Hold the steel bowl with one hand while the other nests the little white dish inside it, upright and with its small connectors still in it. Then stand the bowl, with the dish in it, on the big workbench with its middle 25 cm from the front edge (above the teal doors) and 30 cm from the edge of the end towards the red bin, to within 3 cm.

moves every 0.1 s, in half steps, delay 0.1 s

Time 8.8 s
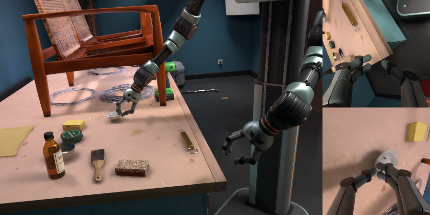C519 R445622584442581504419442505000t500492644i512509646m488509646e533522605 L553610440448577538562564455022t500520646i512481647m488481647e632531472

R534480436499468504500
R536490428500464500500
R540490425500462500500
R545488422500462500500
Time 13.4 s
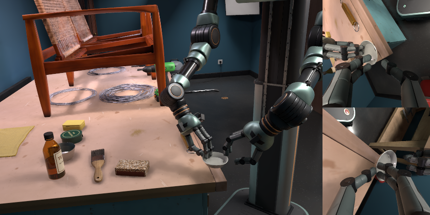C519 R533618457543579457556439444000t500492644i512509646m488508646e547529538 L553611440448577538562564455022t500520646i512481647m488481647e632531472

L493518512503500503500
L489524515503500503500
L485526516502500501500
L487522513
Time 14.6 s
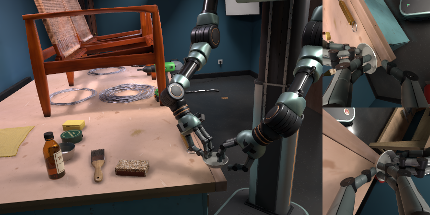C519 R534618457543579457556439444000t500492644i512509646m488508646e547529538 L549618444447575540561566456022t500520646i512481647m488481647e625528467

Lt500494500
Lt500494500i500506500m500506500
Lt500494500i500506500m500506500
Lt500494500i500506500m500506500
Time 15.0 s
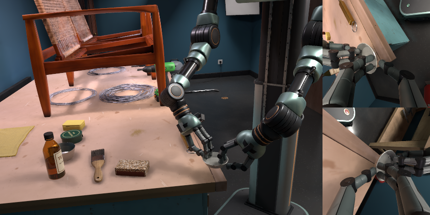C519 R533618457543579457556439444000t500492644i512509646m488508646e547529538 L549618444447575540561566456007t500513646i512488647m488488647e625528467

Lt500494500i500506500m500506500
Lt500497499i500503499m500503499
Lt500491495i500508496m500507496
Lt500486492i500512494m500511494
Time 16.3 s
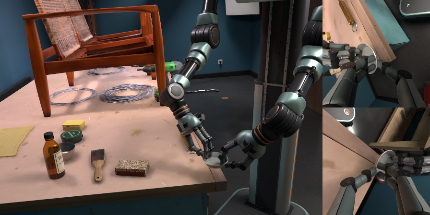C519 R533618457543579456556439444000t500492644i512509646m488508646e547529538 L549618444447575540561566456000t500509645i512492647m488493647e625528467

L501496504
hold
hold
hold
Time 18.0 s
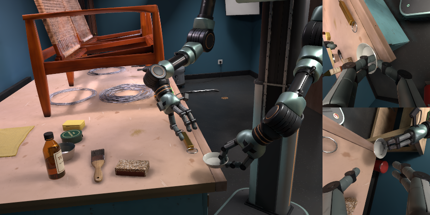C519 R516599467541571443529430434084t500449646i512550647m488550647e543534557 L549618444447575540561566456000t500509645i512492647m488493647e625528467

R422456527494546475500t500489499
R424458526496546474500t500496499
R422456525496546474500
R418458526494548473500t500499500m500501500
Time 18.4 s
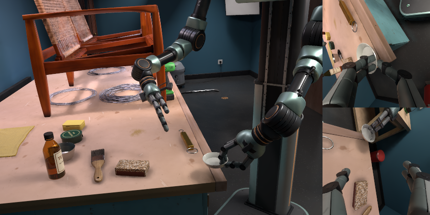C519 R498589473532561428491426433122t500430646i512569647m488569647e535532568 L549618444447575540561566456000t500509645i512492647m488493647e625528467

R418458526494548473500
R420460525494546475500
R419460523494544475500
R421460523492544473500
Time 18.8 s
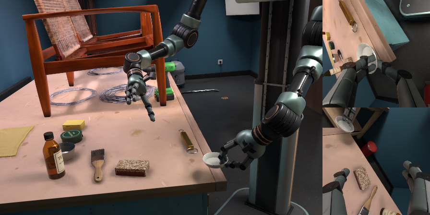C519 R479580478516553417454429446124t500429646i512569647m488570646e528529578 L549618444447575540561566456000t500509645i512492647m488493647e625528467

R419458523492546473500
R422462525492546473500
R420460525492546473500
R416460528490546474500
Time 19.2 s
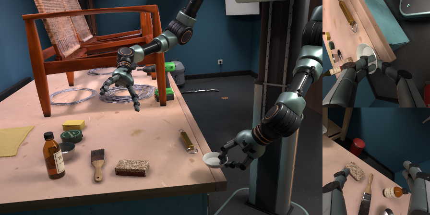C519 R461572483497547412426440471124t500429646i512569647m488570647e523525584 L549618444447575540561566456000t500509645i512492647m488493647e625528467

R418460526488544474500
R420460525488544474500
R418460526488544474500
R416458528485544473500
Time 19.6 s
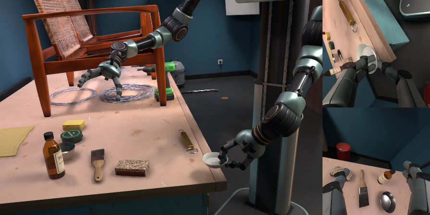C519 R442563489476542412410456503124t500429646i512569647m488570647e518521587 L549618444447575540561566456000t500509645i512492647m488493647e625528467

R416458528484544475500
R419462529482544475500
R417460530480544476500
R422464529478540478500
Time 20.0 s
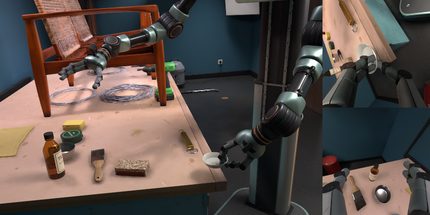C519 R422555496456538418410477537124t500429646i512569647m488570647e513517587 L549618444447575540561566456000t500509645i512492647m488493647e625528467

R430464527479536480500
R447472521484528485500
R466480514489520490500
R487490507
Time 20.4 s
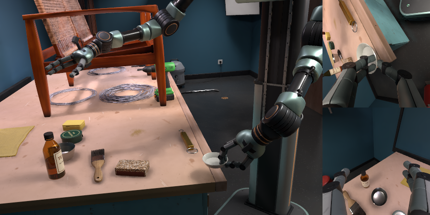C519 R406548502442534426421497561124t500429646i512569647m488570647e508514585 L549618444447575540561566456000t500509645i512492647m488493647e625528467

hold
hold
Li500514493m500511495
hold
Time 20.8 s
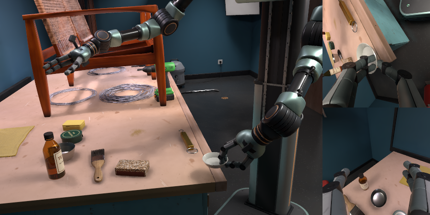C519 R404547503439534428424500564124t500429646i512569647m488570647e508514584 L549618444447575540561566456000t500509645i512492647m488493647e625528467

hold
hold
R504500501
R504504501e499508494 L502496501e503508503
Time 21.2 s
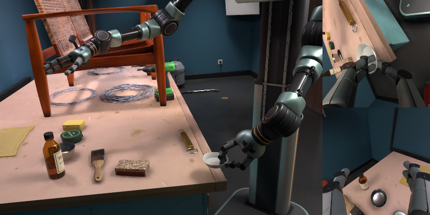C519 R404547502439534428423500564124t500429646i512569647m488570647e508514584 L549618444447575540561566456000t500509645i512492647m488493647e625528467

R502506501e499512496 Le506518507
R502510500e499516496 L502496501e508522508
R504512499e499518496 Le508524508
R504516499e499520496 Le509526510
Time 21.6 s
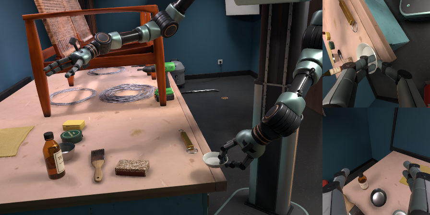C519 R404550502439534428423500564124t500429646i512569647m488570647e508516584 L549618444447575540561566456000t500509645i512492647m488493647e626531469

R504518501e499524496 Le509530512
R504522501e499528496 Le509534512
R502526501e499530496 Le509538512
R502528501e499532496 Le509538512
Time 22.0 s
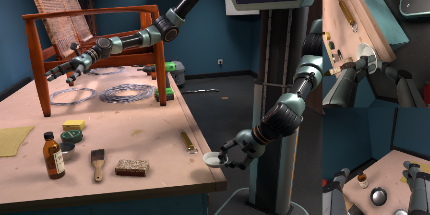C519 R404555502439534428423500564124t500429646i512569647m488570647e508521584 L549618444447575540561566456000t500509645i512492647m488493647e629538473

R504530501e499536496 Le509540512
R504532499e499538496 L502496500e509542510
R502536500e499540496 Le507544511
R502536501e499540496 Le506544509
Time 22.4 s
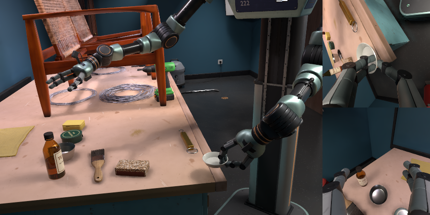C519 R404563502439534428423500564124t500429646i512569647m488570647e508529584 L549618444447575540561566456000t500509645i512492647m488493647e631547476

R504540501e499542496 Le506544509
R504540501e501542496 Le504544507
R504542499e501542494 Le503544505
R502540500e501542494 Le501542504
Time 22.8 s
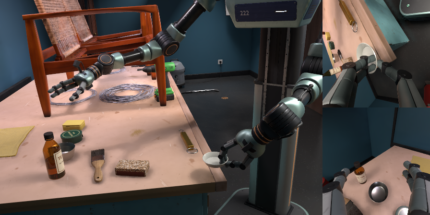C519 R404573503439534428423500564124t500429646i512569647m488570647e508538584 L549618444447575540561566456000t500509645i512492647m488493647e632557479

R502542500e501542494 Le501542504
R504542501e501542496 Le500542502
R504542501e501542496 Le499540502
R502538501e499540496 Le498540500
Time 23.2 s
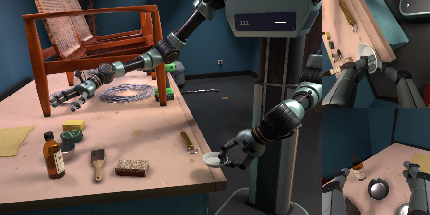C519 R404583502439534428423500564124t500429646i512569647m488570647e508547583 L549618444447575540561566456000t500509645i512492647m488493647e633566480

R502538501e499542496 Le498540500
R502538501e500542498 Le498542499
R502538501e500542498 Le495540497
R504538501e500542498 Le495540497
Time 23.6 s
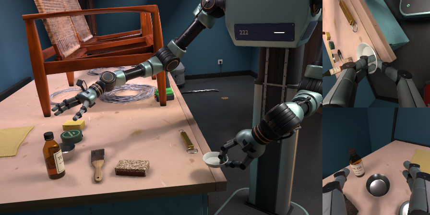C519 R404592502439534428423500564124t500429646i512569647m488570647e508556583 L549618444447575540561566456000t500509645i512492647m488493647e633575481

R504536501e500542498 Le495540497
R502534500e500540498 Le495538495
R502534500e500540498 Le495540495
R504530499e498540500 Le492538494
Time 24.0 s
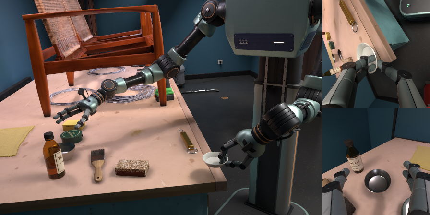C519 R404601503439534428423500564124t500429646i512569647m488570647e508565583 L549618444447575540561566456000t500509645i512492647m488493647e632584481

R504528501e498538500 Le492536494
R502524501e500532498 Le494530493
R502522500e499526496 Le495524495
R504518499e499524496 Le495520495
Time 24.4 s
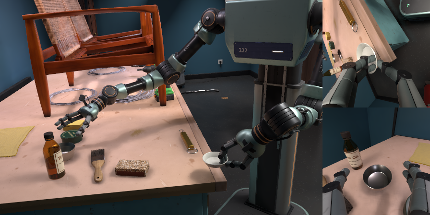C519 R404607503439534428423500564124t500429646i512569647m488570647e508573584 L549618444447575540561566456000t500509645i512492647m488493647e630592480

R504518499e499522496 L502500500e497518495
R502514501e499516496 Le497514495
R502510501e499514496
R504506501e499510496
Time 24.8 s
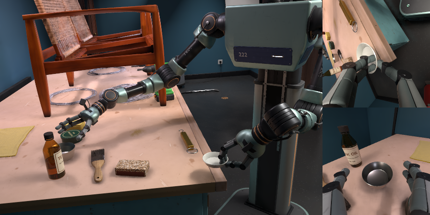C519 R404611503439534428423500564124t500429646i512569647m488570647e508578584 L549618444447575540561566456000t500509645i512492647m488493647e629596480

R504504499e499506496 L502500501
hold
hold
hold
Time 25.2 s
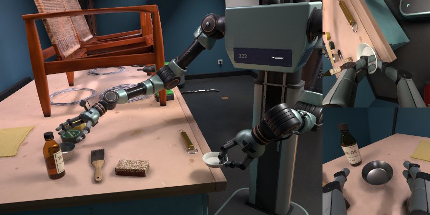C519 R404613502439534428423500564124t500429646i512569647m488570647e508579584 L549618444447575540561566456000t500509645i512492647m488493647e629597479

R496514493
R488532484
R480546478
R480550476
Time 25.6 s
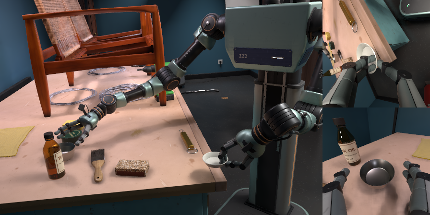C519 R402618500439534428423500564124t500429646i512569647m488570647e507580579 L549618444447575540561566456000t500509645i512492647m488493647e629597480

R485542479
R490528484
R496512493
R501502498
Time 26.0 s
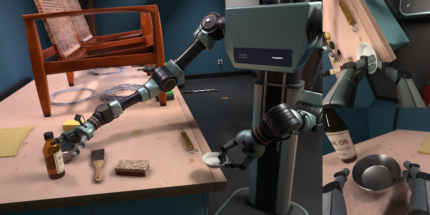C519 R398626496440534428423500564124t500429646i512569647m488570647e503576565 L549618444447575540561566456000t500509645i512492647m488493647e629597480

hold
hold
Rt500505500i500496500m500496500
Rt500513500i500488500m500488500
Ri500488500m500488500
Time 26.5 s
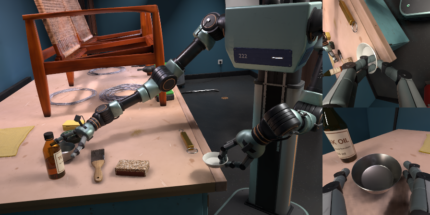C519 R398626496439534428423500564122t500430646i512569647m488569647e503575563 L549618444447575540561566456000t500509645i512492647m488493647e629597480

Rt500509500i500488500m500489500
Rt500505500i500488500m500488500
Rt500504500i500488500m500488500
Rt500495500i500499500m500501500
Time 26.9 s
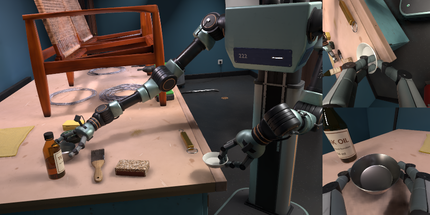C519 R398626496439534428423500564096t500442646i512555646m488554647e503575563 L549618444447575540561566456000t500509645i512492647m488493647e629597480

Rt500504502i500495501m500498501
Rt500516502i500489501m500492501
Rt500524501i500484501m500484500
Ri500483500
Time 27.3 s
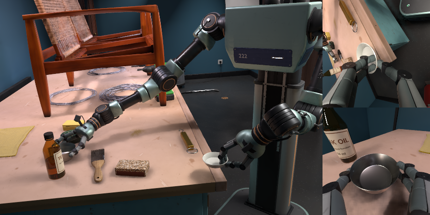C519 R398626496439534428423500564093t500441647i512554647m488549647e503575563 L549618444447575540561566456000t500509645i512492647m488493647e629597480

Rt500524499i500476499m500482498
hold
hold
hold
